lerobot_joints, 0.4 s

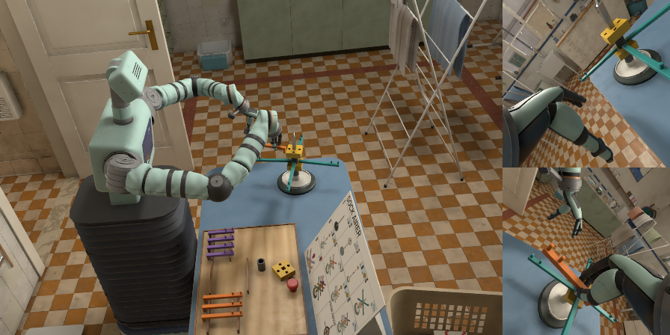R joints 83 30 -47 77 105 -85 14, 572 28 215, 1 2 -100, 37 93 2, 7, tips 13 30 104, 20 50 105, 6 49 105. L joints 50 66 -33 122 81 -101 88, 506 242 150, 0 0 -100, -100 0 0, 81, tips 13 10 103, 18 -89 104, 3 -90 105. Torso joints 222. Base. Camera 556 -1429 1256, -5 79 -61, 99 -2 -10
{"right_j1.pos": 83.5, "right_j2.pos": 30.1, "right_j3.pos": -46.6, "right_j4.pos": 76.8, "right_j5.pos": 105.4, "right_j6.pos": -85.5, "right_j7.pos": 13.7, "right_grip.pos": 9, "right_thumb_x.pos": 13.2, "right_thumb_y.pos": 30.3, "right_thumb_z.pos": 104.2, "right_index_x.pos": 20.2, "right_index_y.pos": 50.1, "right_index_z.pos": 104.8, "right_middle_x.pos": 5.8, "right_middle_y.pos": 49.5, "right_middle_z.pos": 105.3, "left_j1.pos": 49.7, "left_j2.pos": 65.7, "left_j3.pos": -33.1, "left_j4.pos": 122.1, "left_j5.pos": 80.5, "left_j6.pos": -101.1, "left_j7.pos": 88.4, "left_grip.pos": 100, "left_thumb_x.pos": 12.7, "left_thumb_y.pos": 10.3, "left_thumb_z.pos": 103.3, "left_index_x.pos": 17.8, "left_index_y.pos": -89.0, "left_index_z.pos": 104.3, "left_middle_x.pos": 3.5, "left_middle_y.pos": -89.5, "left_middle_z.pos": 105.2, "t1.pos": 222.3, "forward.pos": 0.0, "left.pos": 0.0, "turn_left.pos": 0.0}

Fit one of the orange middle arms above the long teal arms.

{"right_j1.pos": 87.0, "right_j2.pos": 19.6, "right_j3.pos": -45.2, "right_j4.pos": 59.9, "right_j5.pos": 107.8, "right_j6.pos": -85.4, "right_j7.pos": -2.1, "right_grip.pos": 0, "right_thumb_x.pos": 14.7, "right_thumb_y.pos": 44.9, "right_thumb_z.pos": 99.1, "right_index_x.pos": 19.0, "right_index_y.pos": 43.3, "right_index_z.pos": 102.3, "right_middle_x.pos": 4.9, "right_middle_y.pos": 41.3, "right_middle_z.pos": 101.5, "left_j1.pos": 49.7, "left_j2.pos": 65.6, "left_j3.pos": -33.1, "left_j4.pos": 122.2, "left_j5.pos": 80.5, "left_j6.pos": -101.2, "left_j7.pos": 88.4, "left_grip.pos": 100, "left_thumb_x.pos": 12.7, "left_thumb_y.pos": 10.3, "left_thumb_z.pos": 103.3, "left_index_x.pos": 17.8, "left_index_y.pos": -89.0, "left_index_z.pos": 104.3, "left_middle_x.pos": 3.5, "left_middle_y.pos": -89.5, "left_middle_z.pos": 105.3, "t1.pos": 222.3, "forward.pos": 0.0, "left.pos": 0.0, "turn_left.pos": 0.0}
